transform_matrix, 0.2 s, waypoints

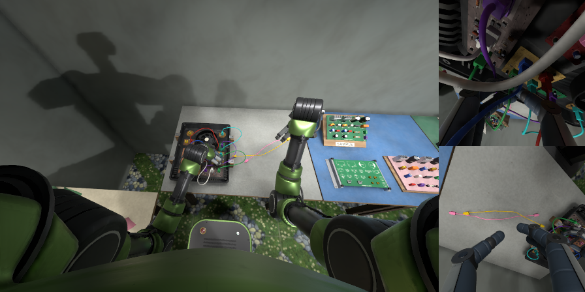R 526 -269 226, 7 14 -99, -65 75 6, 28, tips 0 -21 146, 12 17 147, -12 31 147. L 478 21 57, 10 -58 -80, 89 42 -19, 0, tips 0 9 146, 12 -12 145, -12 1 139. Base. Camera 101 4 802, 52 3 -85, 6 -100 0
right matrix: -0.754 -0.654 0.067 0.526 -0.642 0.754 0.139 -0.269 -0.141 0.062 -0.988 0.226; gripper: 0.028; thumb: 0.000 -0.021 0.146; index: 0.012 0.017 0.147; middle: -0.012 0.031 0.147
left matrix: -0.452 0.886 0.103 0.478 0.693 0.421 -0.585 0.021 -0.562 -0.193 -0.805 0.057; gripper: 0.000; thumb: 0.000 0.009 0.146; index: 0.012 -0.012 0.145; middle: -0.012 0.001 0.139
base: 0.000 0.000 0.000

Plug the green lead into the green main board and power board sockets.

right matrix: -0.754 -0.654 0.066 0.526 -0.642 0.754 0.139 -0.269 -0.141 0.062 -0.988 0.226; thumb: 0.000 -0.021 0.145; index: 0.012 0.016 0.147; middle: -0.012 0.032 0.147
left matrix: -0.516 0.842 0.158 0.478 0.647 0.504 -0.572 0.022 -0.561 -0.193 -0.805 0.053; thumb: 0.000 -0.011 0.137; index: 0.012 0.014 0.131; middle: -0.012 0.006 0.136
